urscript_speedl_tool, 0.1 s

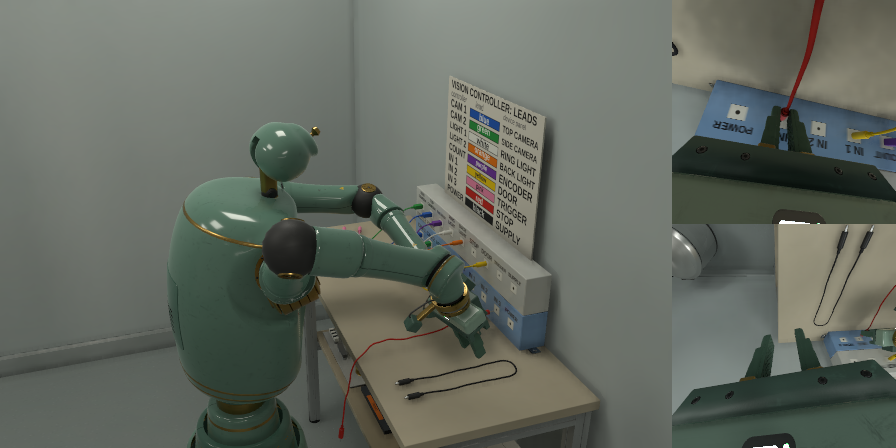R 242 750 1099, 37 91 22, -51 0 86, 31. L 342 910 1489, 68 71 21, -29 0 96, 11. Base. Camera 1766, -1 40 91, 100 3 0

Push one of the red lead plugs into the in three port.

speedl(in_tool([0.000, 0.000, 0.000, 0.00, 0.00, 0.00]), a=5) # right
rq_move(184) # right
speedl(in_tool([0.000, 0.000, 0.000, 0.00, 0.00, 0.00]), a=5) # left
rq_move(254) # left
set_base([0.000, 0.000, 0.00])
